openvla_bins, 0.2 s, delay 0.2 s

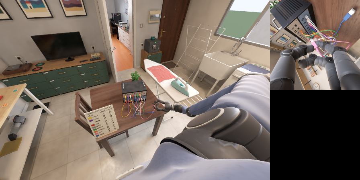R 210 165 1041, -87 -6 49, -9 99 -5, 0, tips 0 -13 168, 15 11 176, -15 -25 119. Base. Camera 1738, 0 -72 -69

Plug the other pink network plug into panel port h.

105 117 140 139 124 129 0 128 128 128 128 128 128 128 128 128 128 128 128
